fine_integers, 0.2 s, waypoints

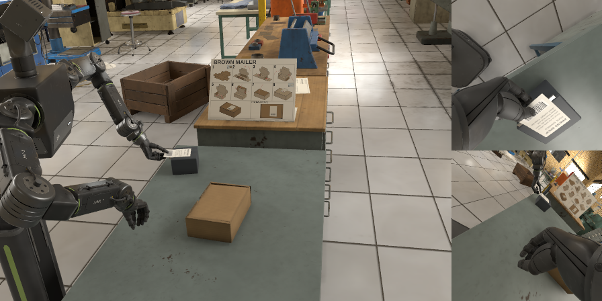R 333 -151 109, 0 0 -100, 21 98 0, 5, tips 13 31 105, 18 48 106, 3 48 105, -10 48 102, -23 50 92. L 372 418 78, 97 -1 -26, 26 0 97, 0, tips 13 -33 105, 20 -44 106, 5 -44 106, -8 -34 56, -18 -33 50. Base. Camera 648 -1323 900, -1 90 -43, 100 -2 -6
33278,-15106,10861,3238,31230,18,468,1262,3063,10457,1759,4786,10560,282,4797,10512,-1035,4848,10232,-2295,5000,9156,37165,41780,7839,14056,13947,10684,0,1270,-3306,10505,2008,-4386,10554,515,-4371,10594,-822,-3382,5557,-1824,-3296,5015,0,0,0

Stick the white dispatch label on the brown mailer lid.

36953,-14584,11964,3373,31235,30,500,1271,3100,10494,1759,4782,10561,281,4783,10505,-1034,4853,10231,-2397,5000,9158,35833,41710,10113,14057,13950,10675,0,1687,-6320,8829,1563,-2968,9793,393,-2779,9543,-822,-3385,5218,-1667,-3299,4675,-33,-48,6
